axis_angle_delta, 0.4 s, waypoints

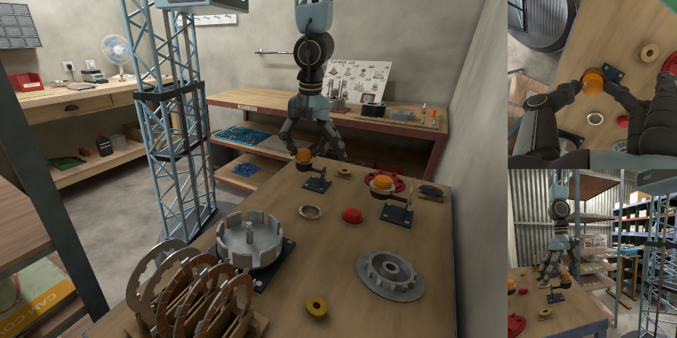R 510 -234 933, -3 11 -99, 98 18 -1, 38, tips 0 -32 176, 30 114 166, 0 30 178, -30 111 168. Camera 599 -951 1238, -29 84 -46, 95 32 -1

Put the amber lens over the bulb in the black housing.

position: 0.1 -0.1 -0.8; rotation: 1.00 -0.02 0.02 2.1; gripper: 2.4; thumb: 0.0 0.3 -0.1; index: 0.0 0.0 0.0; middle: 0.0 -0.4 -0.1; ring: 0.0 0.0 0.0
